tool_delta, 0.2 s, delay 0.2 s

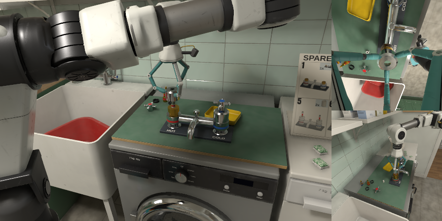R 2 387 807, 0 100 1, -66 0 -75, 46, tips 0 -27 167, 26 16 171, -26 15 169. Base. Camera 1383, -3 48 88, 100 6 0

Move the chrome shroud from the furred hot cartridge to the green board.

R490441498500500500486t500520491i473483486m530484482 B500500500
